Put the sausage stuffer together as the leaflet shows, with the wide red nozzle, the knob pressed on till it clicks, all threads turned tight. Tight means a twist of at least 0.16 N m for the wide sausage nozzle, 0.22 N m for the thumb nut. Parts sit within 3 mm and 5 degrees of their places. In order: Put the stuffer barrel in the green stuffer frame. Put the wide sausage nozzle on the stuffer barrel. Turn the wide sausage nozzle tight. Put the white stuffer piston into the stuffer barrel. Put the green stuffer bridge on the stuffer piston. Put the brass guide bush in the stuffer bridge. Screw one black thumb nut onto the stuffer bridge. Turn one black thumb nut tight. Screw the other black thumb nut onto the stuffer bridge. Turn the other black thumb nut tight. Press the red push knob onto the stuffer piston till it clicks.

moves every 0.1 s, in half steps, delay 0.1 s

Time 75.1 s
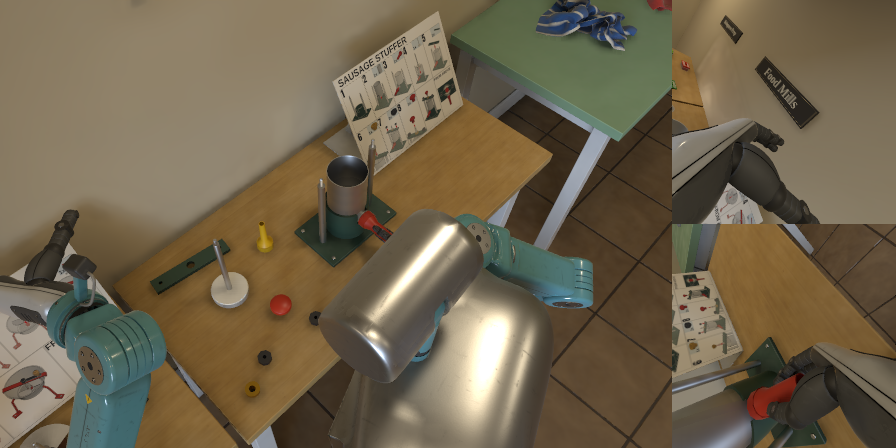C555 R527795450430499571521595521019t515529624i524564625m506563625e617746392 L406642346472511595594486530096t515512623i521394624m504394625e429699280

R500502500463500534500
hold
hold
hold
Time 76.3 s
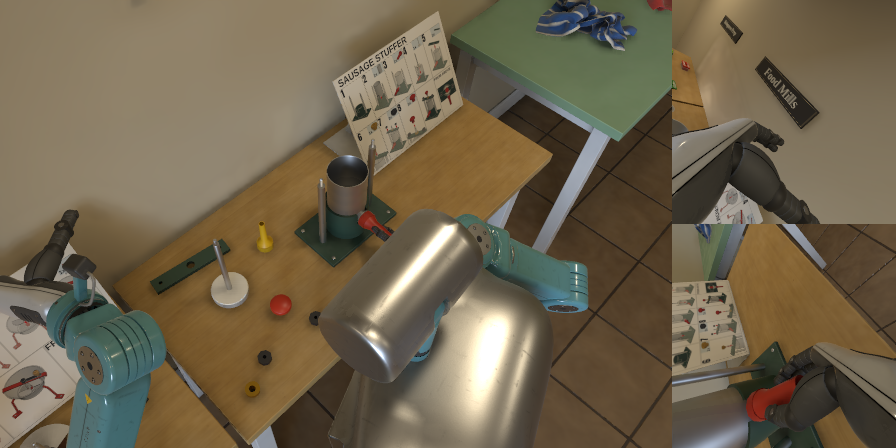C555 R527796450430500571552568552028t515525624i524568625m506567625e610757387 L406642345472511595594486530096t515512623i521394624m504394625e429699280

R500500500577500423500e459546492
R500500500577500423500m500501500
R498500500577500425500t501500501
R498500500575500426500m500501500
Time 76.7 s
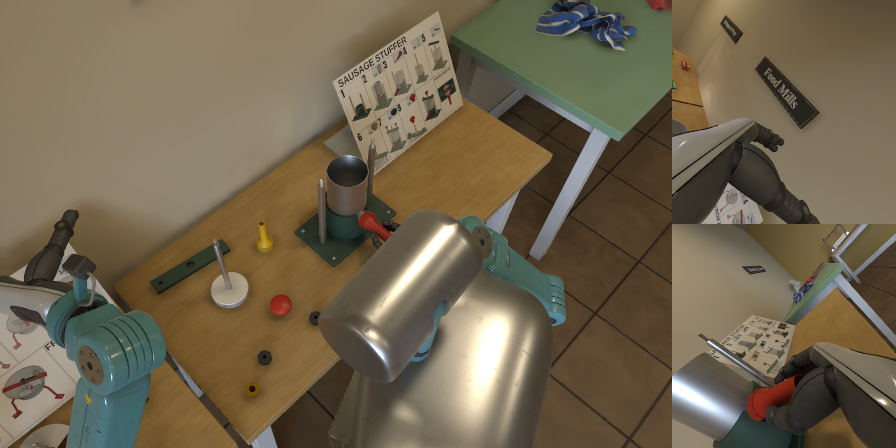C555 R527796450430501571571496570029t514524624i524569625m506568625e602765387 L406642346472511595594486530096t515512623i521394624m504394625e429699280

R498498500570498432500i499500500
R500500500558498442500e487508528
R500500500535500466500
R500500500514500488500
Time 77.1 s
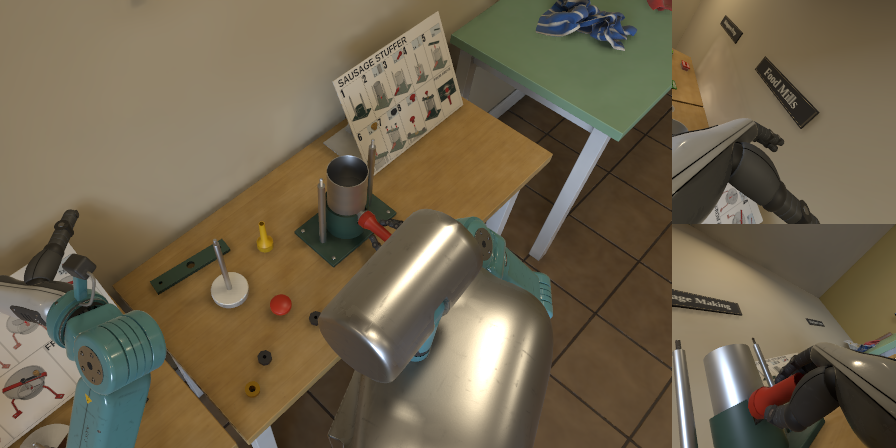C555 R527796450430501571558442558030t515525625i524569625m506569625e599767391 L406642346472511595594486530096t515512623i521394624m504394625e429699280

hold
hold
hold
R500500500498500502500t500506500i500495500m500495500
R500500500495500503500
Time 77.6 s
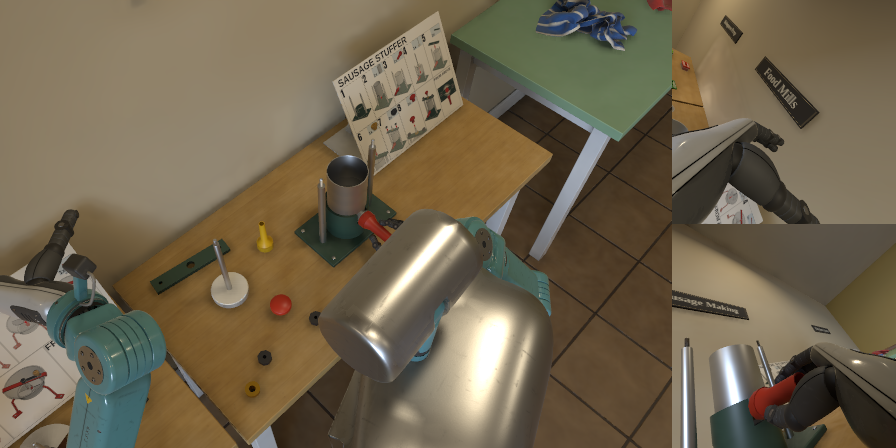C555 R527796450429500571557442557027t515526625i524568625m506568625e599768391 L406642346472511595594486530096t515512623i521394624m504394625e429699280

R500500500495500505500t500506500i500495500m500495500
R500500500490500508500t500501500i500499500m501500500
R500500500473500525500t500507498i500496499m500497499
R500500500453500546500t501513496i499493498m500494498
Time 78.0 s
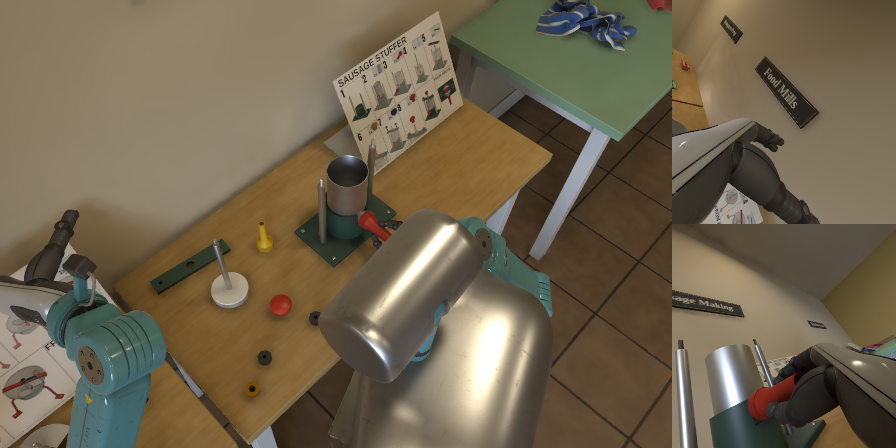C555 R527796450429501571562453562022t515529625i524565626m507566626e599767390 L406642346472511595594486530096t515512623i521394624m504394625e429699280

R500500500437500564500t502517494i499491497m499492496
R500500500428500572500e523480484
R500502500423502575500t503517495i498491497m500491497
R500502500423502575500
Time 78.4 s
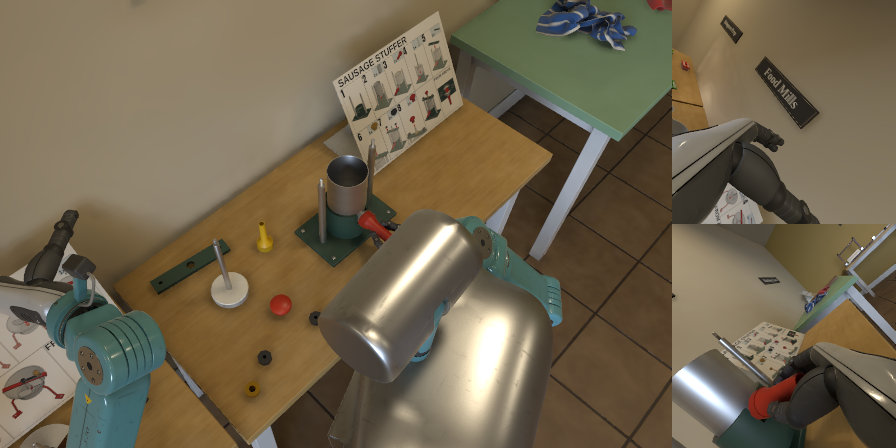C555 R527796450430500571569521569019t515530624i524564625m506564625e604763386 L406642345472511595594486530096t515512623i521394624m504394625e429699280

R500502500423500575500m500492498e541458510
R500502500425500575500
R500502500423500575500
R500502500423500575500
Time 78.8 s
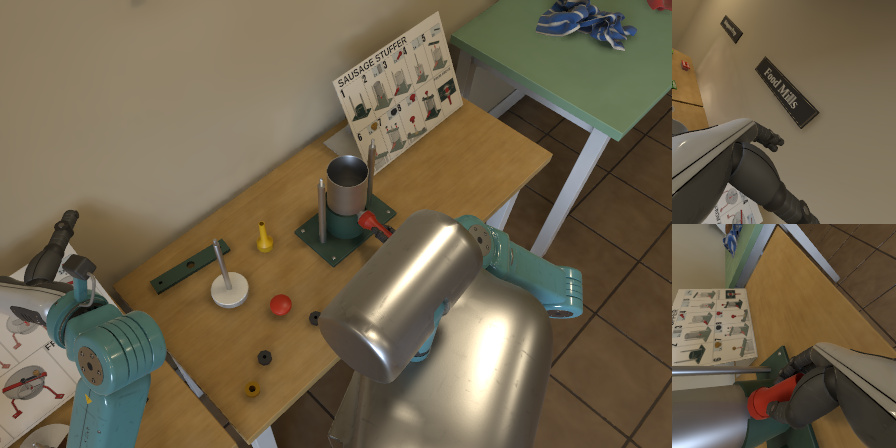C555 R527795450430500571539583539019t515530624i524564625m506563625e613753389 L406642345472511595594486530096t515512623i521394624m504394625e429699280

R500502500430500568500
R500502500441500556500
R500502500465500534500
hold
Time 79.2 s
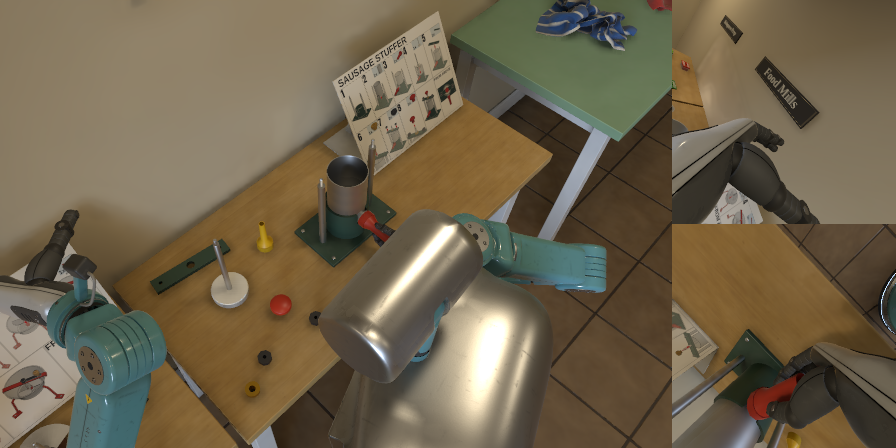C555 R526795450430500571501600501019t515530624i524564625m506563625e619742394 L406642346472511595594486530096t515512623i521394624m504394625e429699280

R500504500498500502500
hold
hold
R500500500500500500500
hold
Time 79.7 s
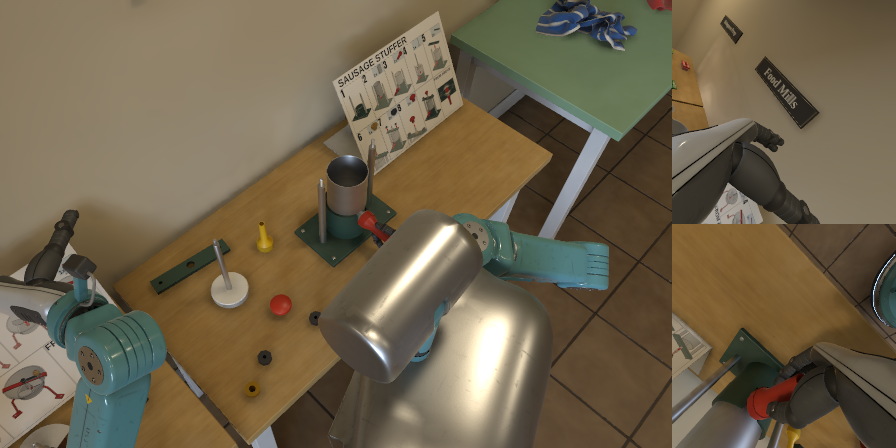C555 R526795450430499571499600500019t515530624i524564625m506563625e619742394 L406642346472511595594486530096t515512623i521394624m504394625e429699280

hold
hold
R500502500503500494500t502511497i499495499m500495498
R502504500508500489500t500502500i500499500m500499500
R502504500528500471500t500499500i500501500m500501500
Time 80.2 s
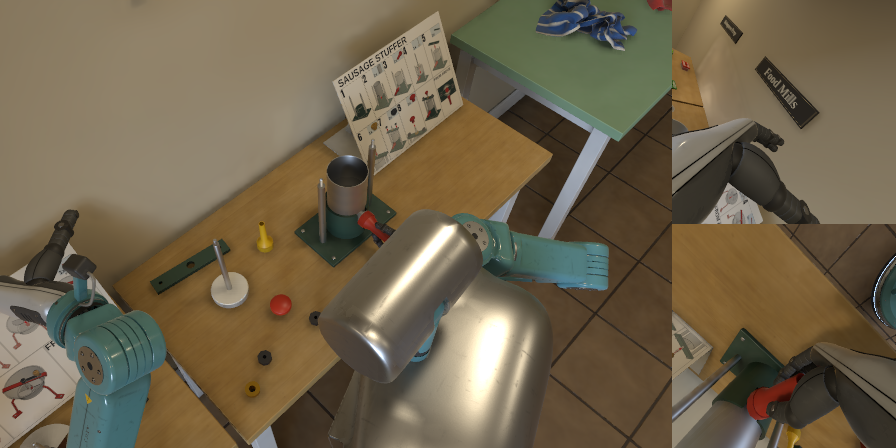C555 R526795450430500571502600503020t516529625i524565625m506563626e619742394 L406642345472511595594486530096t515512623i521394624m504394625e429699280

R502504500548500452500t499499500i500502500m500502500
R500502502563500436500t499499500i500503500m500503500
R498502502573500426500t499499499i500503500m500503500
R498500500577500423500t499499499m500503500
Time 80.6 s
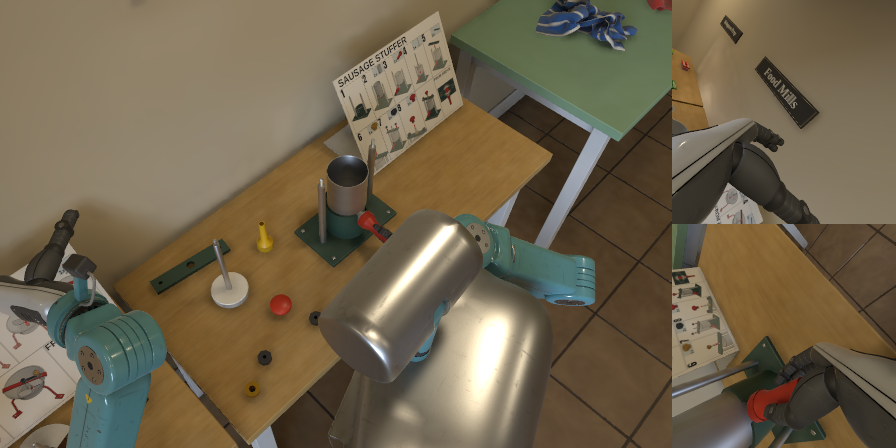C555 R527796450429500571541581541027t516525625i524567625m506566626e613754389 L406642345472511595594486530096t515512623i521394624m504394625e429699280

R498500498580500421500t499499499
R500500498580500421500
R498500500579500423500t499500500
R498500500577500423500m500501500e465532514
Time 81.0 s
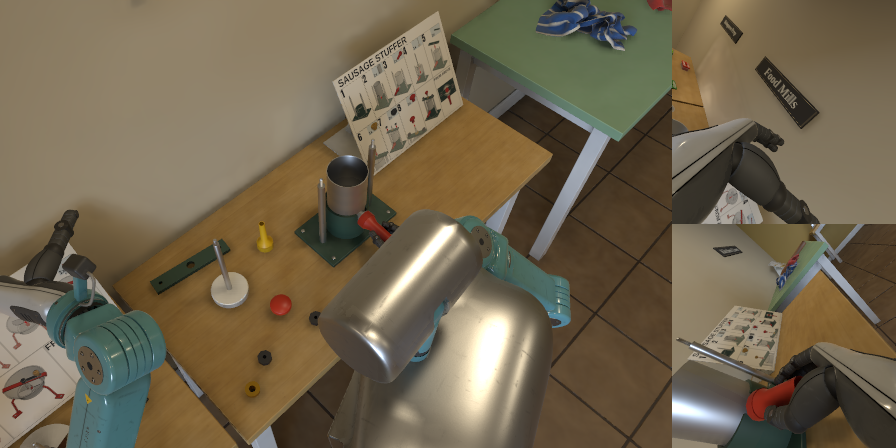C555 R527796450429501571570515570030t515524624i524568625m506568626e604764385 L406642345472511595594486530096t515512623i521394624m504394625e429699280

R498500500577500425500
R500498500570500432500i500501500
R500500500557500444500
R500500500535500466500
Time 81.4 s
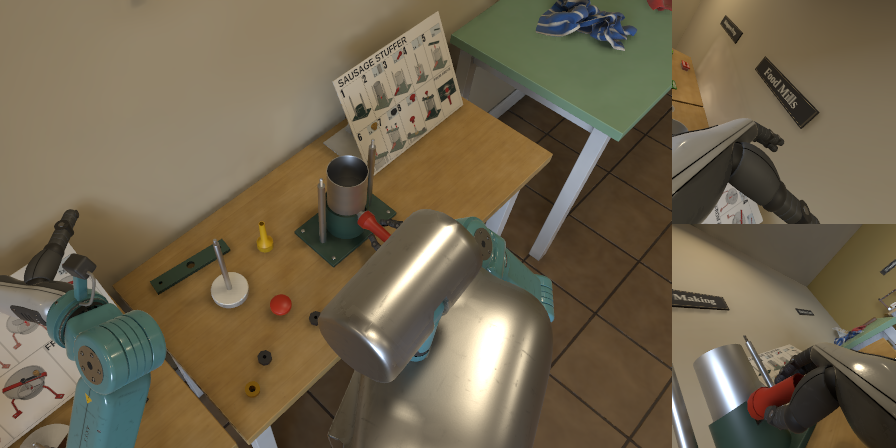C555 R527796450430501571561448560030t515524624i524569625m506569626e599768389 L406642346472511595594486530096t515512623i521394624m504394625e429699280

hold
hold
hold
Rt500505500i500495500m500494500
R500500500497500504500
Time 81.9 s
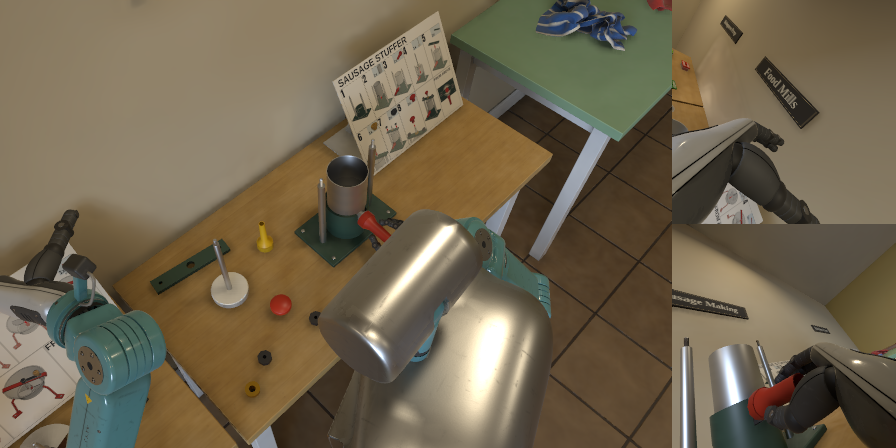C555 R526796450430500571558441557028t515525624i524568625m506568626e598768390 L406642346472511595594486530096t515512623i521394624m504394625e429699280

R500500500495500505500t500505500i500495500m500494500
R500500500490500510500t500499500i500495500m500496500
R500500500472500527500t501506498i499498499m500497498
R500500500453500546500t502513497i499495498m500495497e512490488
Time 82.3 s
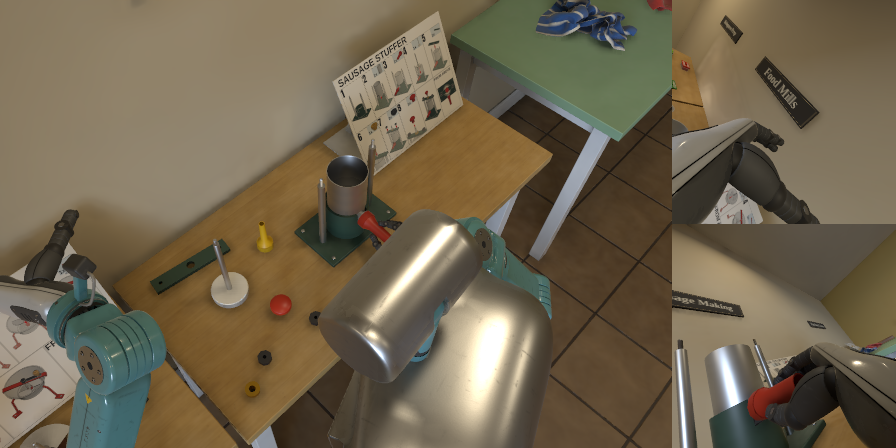C555 R527796450430500571563453562022t515527624i524564626m507563626e599768388 L406642346472511595594486530096t515512623i521394624m504394625e429699280

R500500500438500562500t502515496i499495498m499494497
R500500500428500572500t502515496i499494498
R500500500425500575500t502516495i499493498m499493497
R500500500425500575500m500493497e535466496
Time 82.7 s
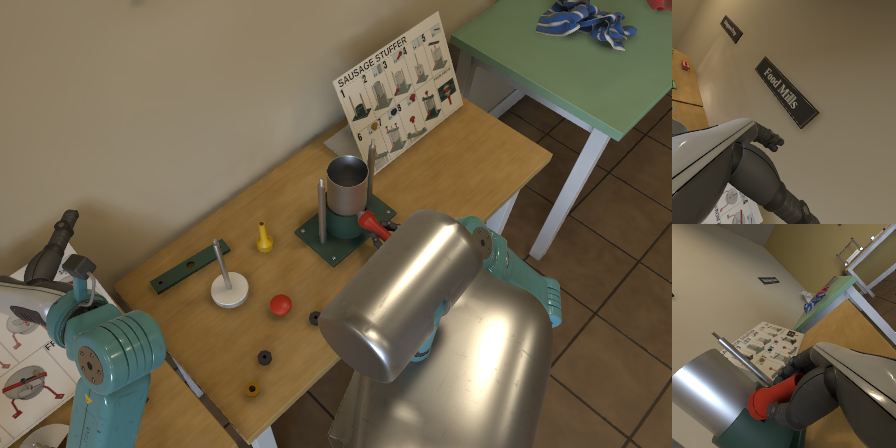C555 R526796450430500571569521569019t514529624i524564625m506563625e604764385 L406642345472511595594486530096t515512623i521394624m504394625e429699280

R500500500423500575500t503515496
R500502500423500575500
R500502500423500575500
R500502500425500574500e546432539
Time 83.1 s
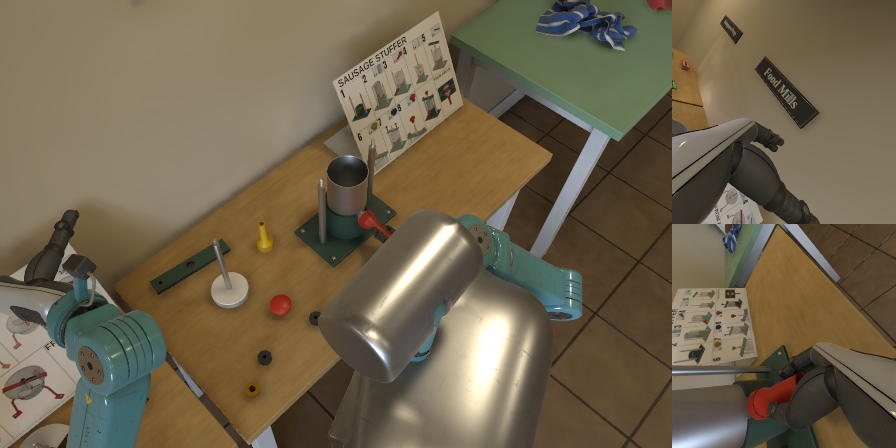C555 R526796450430500571539583539019t515529624i524564625m506563625e612754388 L406642345472511595594486530096t515512623i521394624m504394625e429699280

R500502500430500568500
R500500500440500558500e531436538
R500500500463500534500
R500502500486500512500
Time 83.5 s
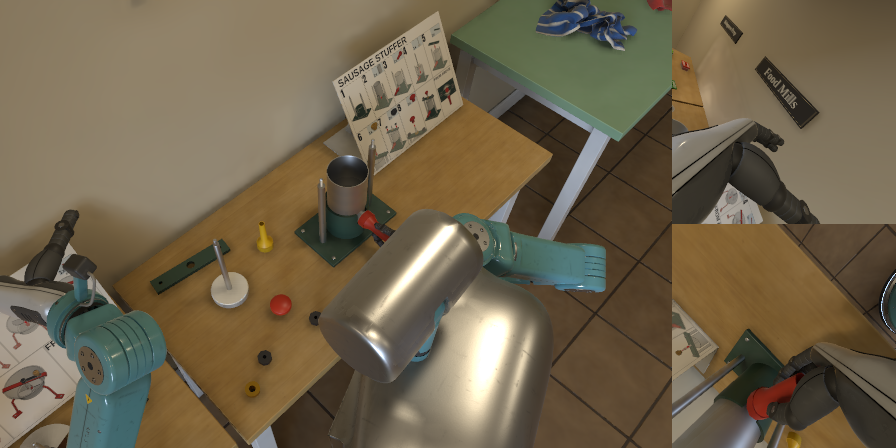C555 R526795450430500571501600501019t515529624i524564625m506563625e619741395 L406642346472511595594486530096t515512623i521394624m504394625e429699280

hold
hold
R500502500503500496500t501508498i499496499m500497499
R500502500510500490500t500501500i500500501m500499500
R500502500528500471500t500499500i500501500m500501500
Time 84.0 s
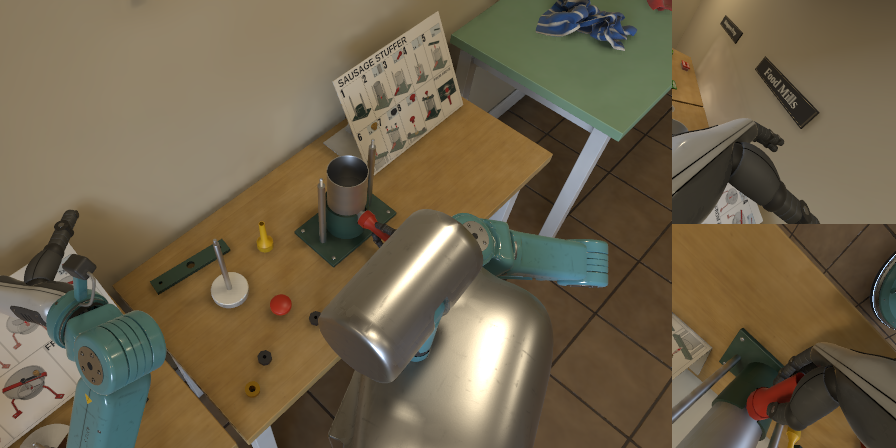C555 R526795450430500571501600501020t515529624i524564625m506563625e619742394 L406642345472511595594486530096t515512623i521394624m504394625e429699280

R500502500548500452500t500499500i500502500m500502500
R500502500565500437500t499499500m500503500
R500502500572500428500t499498500i500503500m500503500
R500500500576500423500e453564477
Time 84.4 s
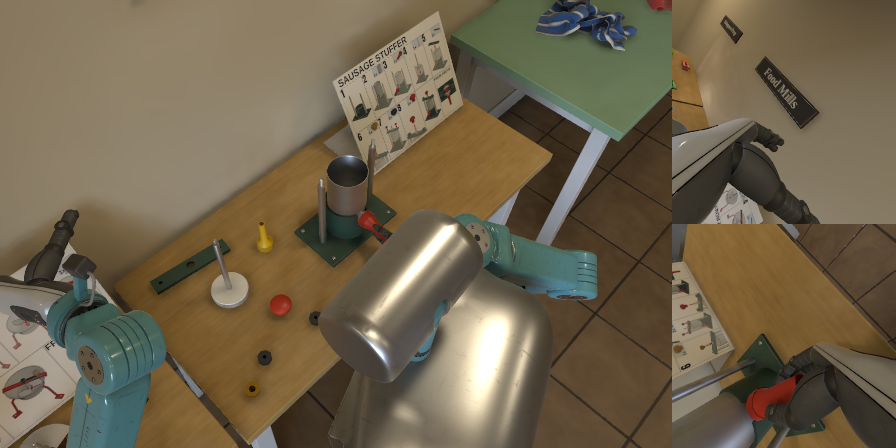C555 R526796450430500571536586536025t515526624i524566625m506565625e612754390 L406642346472511595594486530096t515512623i521394624m504394625e429699280

R500498500577500423500
R500498500577500425500m500502500
R498500500577500425500m500502500
R498500500577500423500i500501500m500502500e465532512
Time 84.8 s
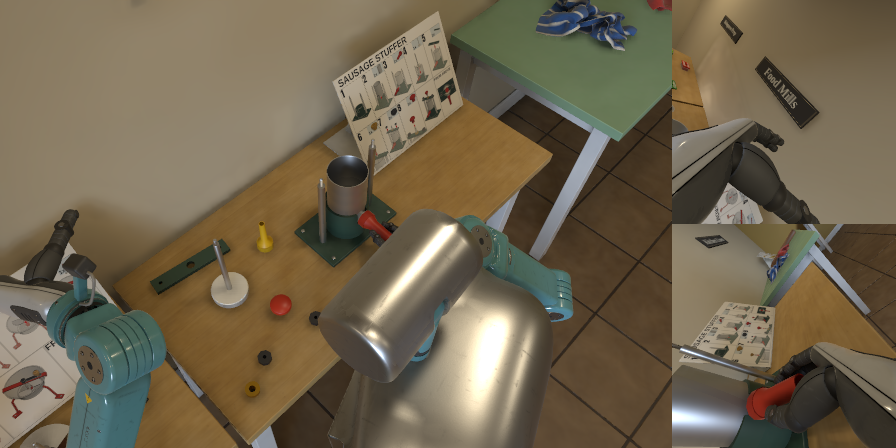C555 R527796450430501571569525568028t515525624i524568625m506567625e604764387 L406642346472511595594486530096t515512623i521394624m504394625e429699280

R498500500577498425500i499501500
R500498500570498432500m500501500
R500498500557500444500
R500500500535500466500
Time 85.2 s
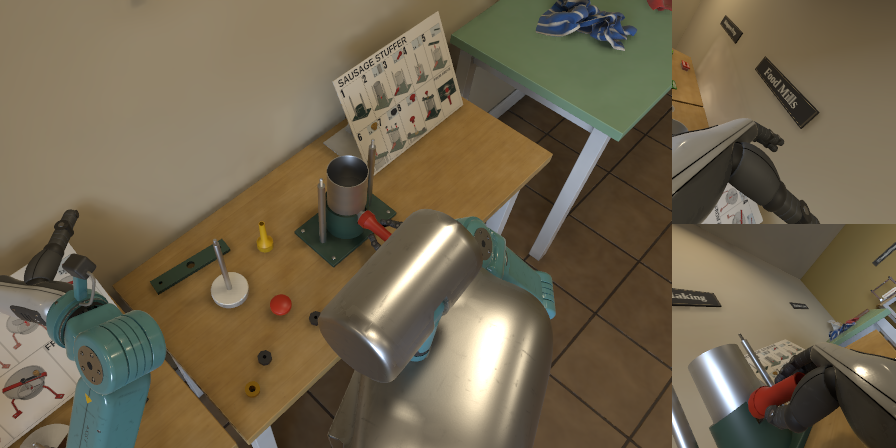C555 R526796450430501571563453563030t515525624i524569625m506569625e599767391 L406642346472511595594486530096t515512623i521394624m504394625e429699280

hold
hold
hold
Rt500505500i500495500m500495500
R500500500497500504500
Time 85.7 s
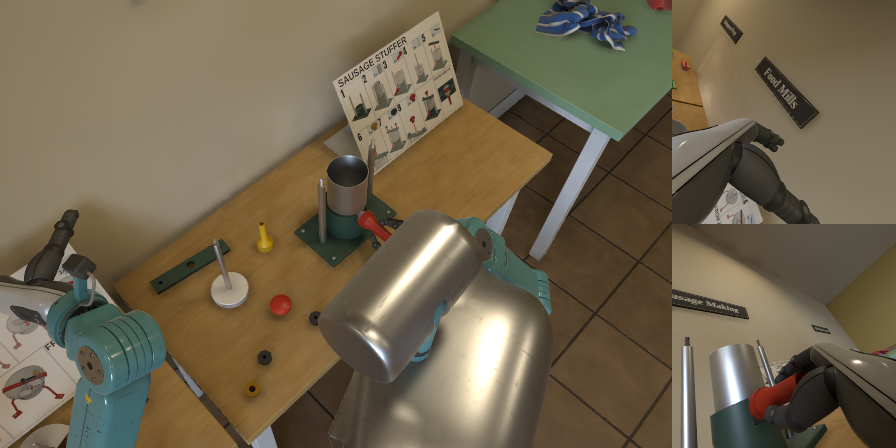C555 R526796450430501571557441557029t515525624i524569625m506569625e599767392 L406642346472511595594486530096t515512623i521394624m504394625e429699280

R500500500495500505500t500505500i500495500m500495500
R500500500490500510500t500504500i500501500m500499500
R500500500472500527500t501503499i500498499m500498499
R498500500453500546500t501509498i499494499m500495498e512492490
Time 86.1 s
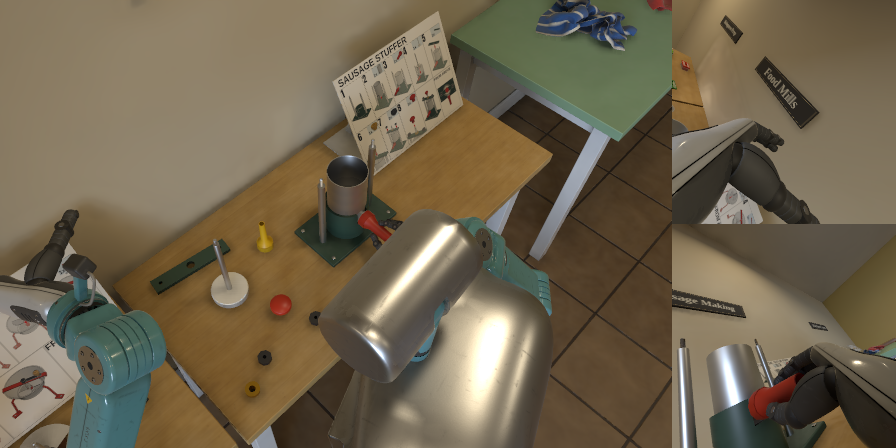C555 R526796450430500571561448560022t514529625i524566626m506566626e599767390 L406642346472511595594486530096t515512623i521394624m504394625e429699280

R500500500438500562500t502515496i499490498m500492497
R500500500430500570500t503516495m500492497
R500502500425500575500t503517495i498490497m499491497
R500502500423500575500e535466498
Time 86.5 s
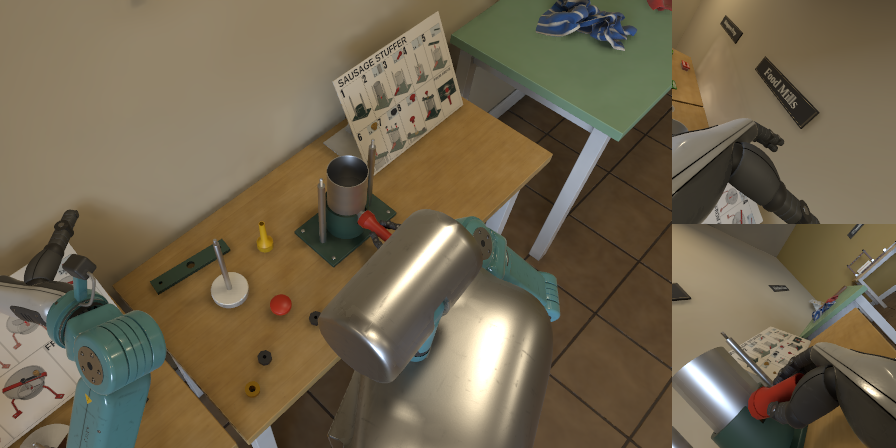C555 R526796450429500571571510570019t514530624i524564626m507564625e604763387 L406642345472511595594486530096t515512623i521394624m504394625e429699280

R500502500423500575500
R500502500423500575500
R500502500425500575500
R500502500425500574500
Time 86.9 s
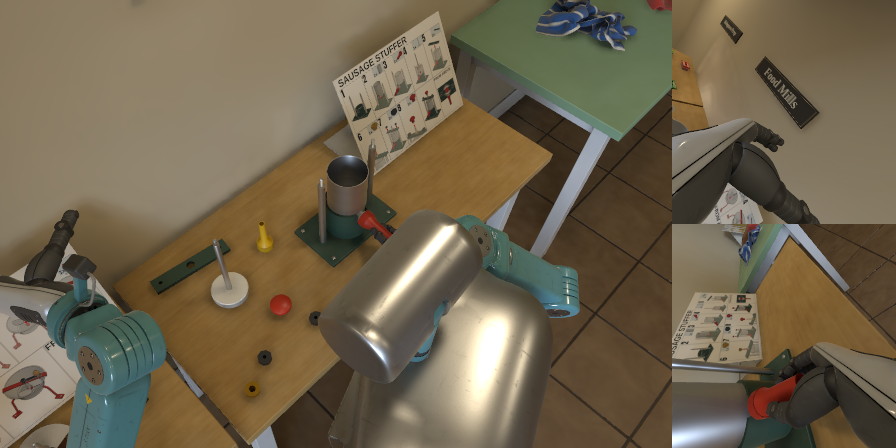C555 R526795450429500571545577545019t514530624i524564625m506563625e613753390 L406642345472511595594486530096t515512623i521394624m504394625e429699280

R498502500431500566500
R500502500441500556500t507518495m500494498
R500502500463500534500
Rt511517495
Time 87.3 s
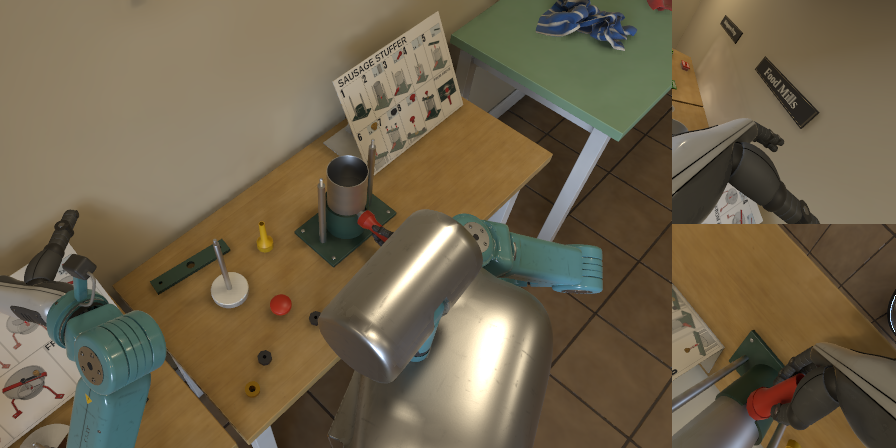C555 R526796450430500571504600504017t508530624i524563625m506562625e619742395 L406642346472511595594486530096t515512623i521394624m504394625e429699280

hold
Rt514517495
hold
Rt507509498i499496499m500497499
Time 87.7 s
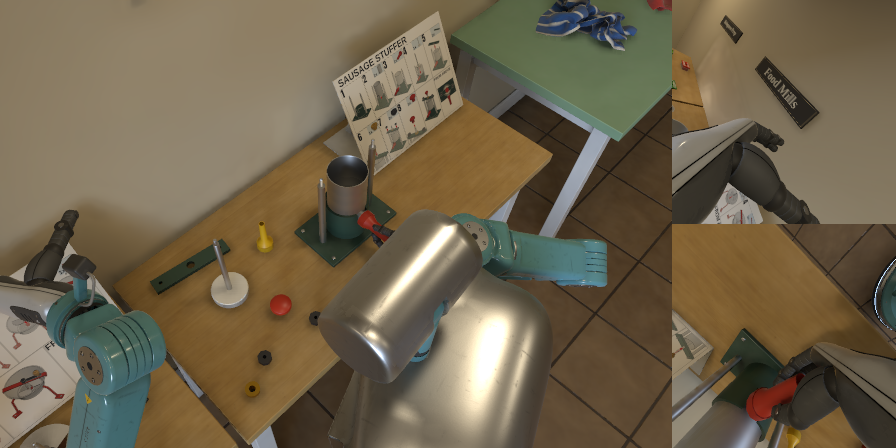C555 R526795450430500571502600501017t508530624i524563625m506562625e619742395 L406642345472511595594486530096t515512623i521394624m504394625e429699280

R500502500503500496500t499500500i500499500m500500501
R500502500517500483500t499499500i500501500m500501500
R500502500540500461500t500499500i500502500m500502500
R500500502560500440500t500499500i500503500m500503500
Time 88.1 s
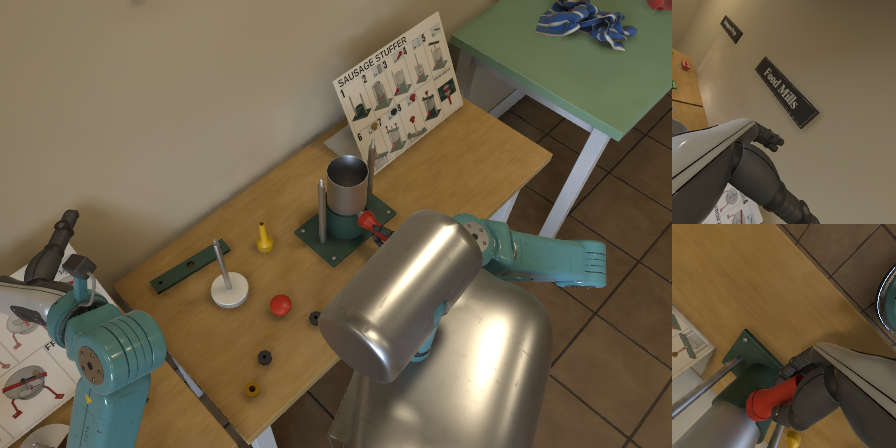C555 R526796450430500571511599510021t507528624i524564625m506563625e617746394 L406642346472511595594486530096t515512623i521394624m504394625e429699280

R500500502575500426500t500498500i500503500m500503500
R500500500580500421500t503496500i500504500m500505500
R500500500582500420500t506497500
R500498500582500420500t506498500e455550490
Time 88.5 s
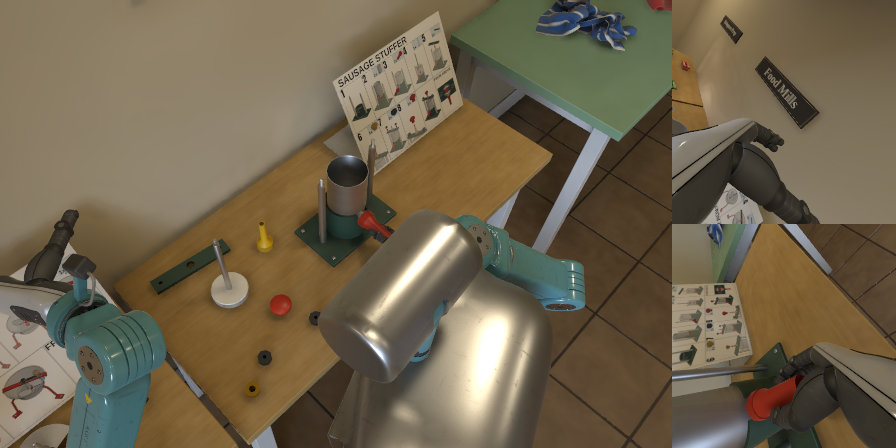C555 R526796451430501571556562555028t509525624i524568625m506568625e608759388 L406642346472511595594486530096t515512623i521394624m504394625e429699280

R498498500583500418500t504500500
R498498500583500418500
R498500500582498420500
R498500500577498425500t501500500e476516528
